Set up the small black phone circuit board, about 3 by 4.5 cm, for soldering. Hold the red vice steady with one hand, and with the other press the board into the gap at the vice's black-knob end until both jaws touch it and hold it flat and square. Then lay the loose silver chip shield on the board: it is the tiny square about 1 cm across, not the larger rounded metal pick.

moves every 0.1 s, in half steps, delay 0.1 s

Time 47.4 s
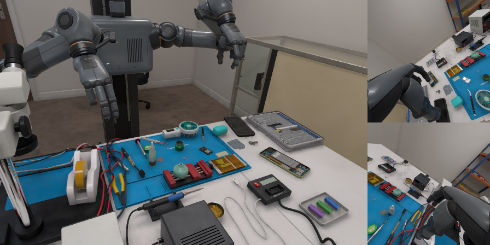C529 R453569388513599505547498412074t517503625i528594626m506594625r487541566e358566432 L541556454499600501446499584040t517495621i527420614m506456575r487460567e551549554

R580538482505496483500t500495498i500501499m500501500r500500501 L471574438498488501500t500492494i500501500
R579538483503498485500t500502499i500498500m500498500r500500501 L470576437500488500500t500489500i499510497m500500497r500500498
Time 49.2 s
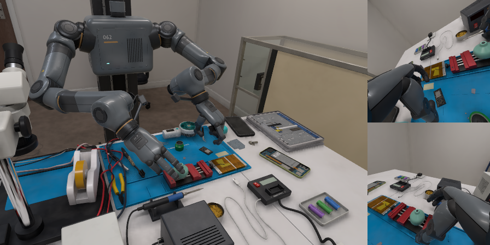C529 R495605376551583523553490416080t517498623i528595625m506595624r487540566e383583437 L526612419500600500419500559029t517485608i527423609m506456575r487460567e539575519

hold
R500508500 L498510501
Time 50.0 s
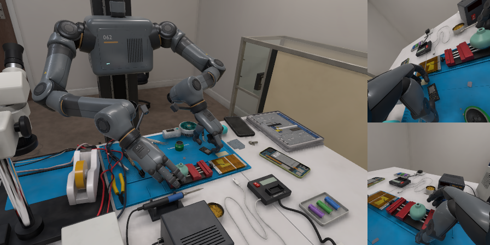C529 R496613376551583523553490416080t517498623i528595625m506595624r487540566e385586438 L526622419500600500420500560029t517485608i527423609m506456575r487460567e538577520

R500514500 L500518500
R500506500
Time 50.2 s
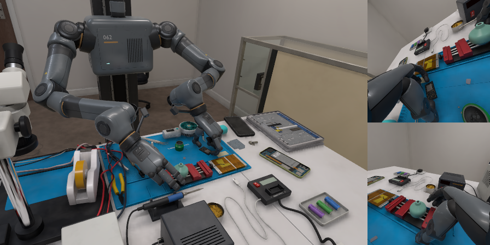C529 R496615376551583522553490416080t517498623i528595625m506595624r487540566e385586439 L526624419500600500420500560030t517485608i527423609m506456575r487460567e538578520

L500506500i500499500
hold
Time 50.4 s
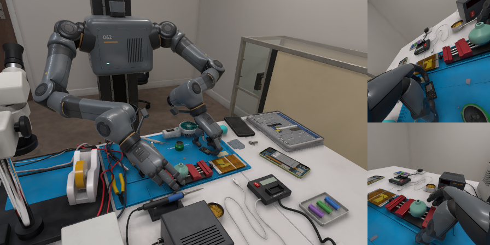C529 R496615376551583522553490416080t517498623i528595625m506595624r487540566e385587439 L526624419500600500420500560029t517485608i527422609m506456575r487460567e537579520

Rt500507500i500495500m500494500 Lt500495500i499505500
Rt500512500i499489500m500488500
Rt500513500i499489500m500488500
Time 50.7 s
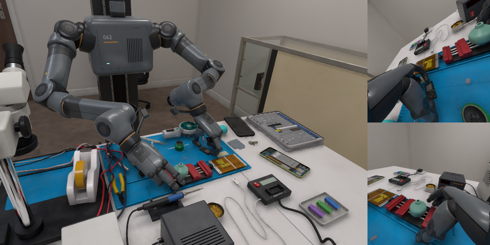C529 R496615376551583522553490416074t517502623i528592625m506592624r487540566e385587439 L526624419500600500420500560027t517484608i527424609m506456575r487460567e537579520

Rt500502500i500500499m500499500 Lt500496500i499505500
Rt500504500i500501500m500499500r500500499 Lt501499500i500501500
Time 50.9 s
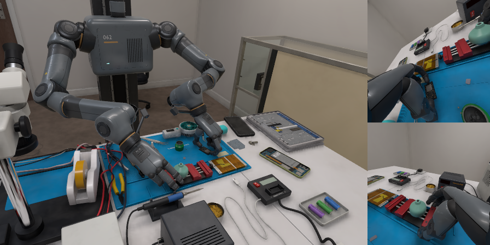C529 R496615376551583522553490416060t517509623i527585625m506586624r487540566e385587439 L526624419500600500420500560025t517483608i526426609m506456575r487460567e537579520

Rt500507500i500499500m500497500r500500497 Lt501497500i500503499m500500498r500500498
Rt500511500i500494501m500494500 Lm500500497r500500497
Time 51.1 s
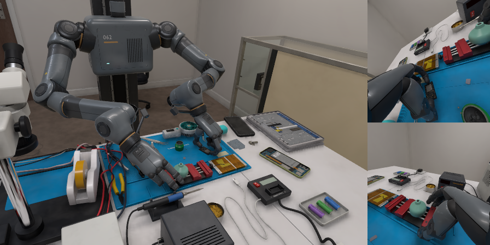C529 R496615376551583522553490416062t517509624i527588625m506587624r487540566e385587439 L526624419500600500420500560025t517482608i526426609m506456575r487460567e537579520

Rt501511499i500494500m500493499r500500497 Lt501496500i500504499m500500497
Ri500496500r500500497 Lm500500497r500500497
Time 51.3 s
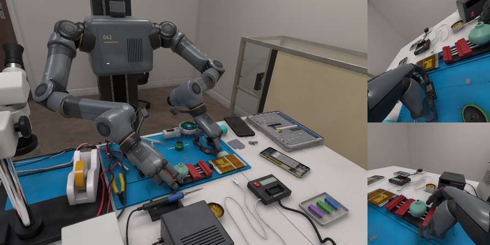C529 R496615376551583522553490416058t517510624i527583625m506586625r487540564e385587439 L526624419500600500420500560024t517482608i526427609m506456573r487460564e537579520

Rt501511499i500497499m500492499
Ri500498500r500500497 Lm500500497r500499498
hold
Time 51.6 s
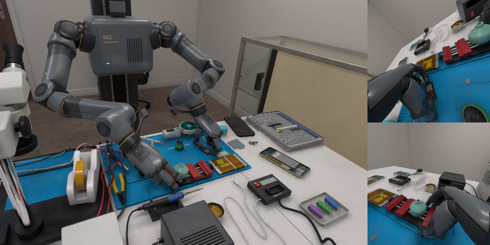C529 R496615376551583522553490416055t517511623i527580624m506586625r487541561e385587439 L526624419500600500420500560024t517482608i526427609m506456571r487460562e537579520

Rr500501497
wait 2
Rr500501498 L500490500
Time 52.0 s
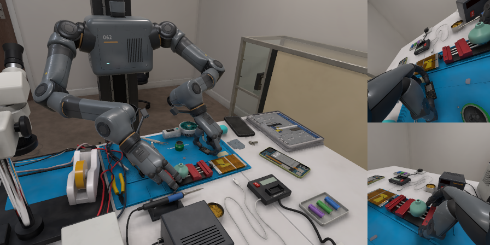C529 R496615376551583522553490416055t517511623i527579625m506586625r487541558e385587439 L526624419500600500420500560024t517482608i526427609m506456569r487459561e537579520

L500474497
R502500499 L496450485500506500500t500496499i500505499m500500499r500500499
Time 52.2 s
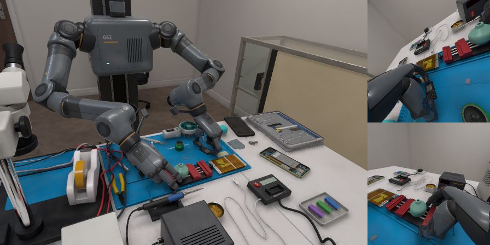C529 R496615376551583522553490416055t517511623i527579625m506586625r487542558e385587439 L526623419500600500420500560024t517482608i526427609m506456569r487459561e538579520

L491438469500514500500
L483450440500518500500t500494498i499506498m500500498r500499498
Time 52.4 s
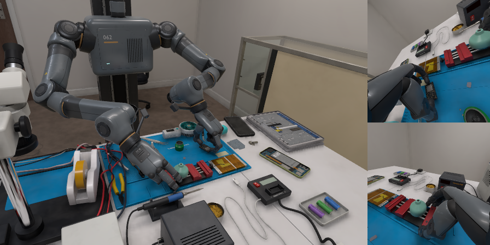C529 R496615376551583522553490416055t517511623i527579625m506586625r486542556e385587439 L525619418500600500421500561024t517482608i526427609m506456569r487459561e538577519

L477472413500518500500
L474488403500520500500t501493498i500507498m500500497r500499497e463476425
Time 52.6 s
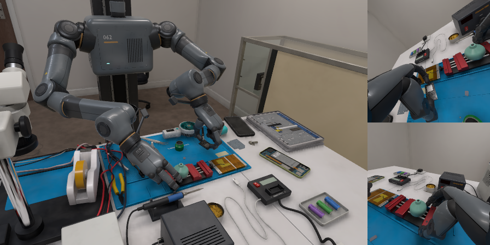C529 R496615376551583522553490416055t517511623i527579625m506586625r486542556e385587439 L524613412500600500425500566023t517481608i526427609m506456568r487459560e537575514

L474496406500520500500e460476430
L478502421500520500500e461480442
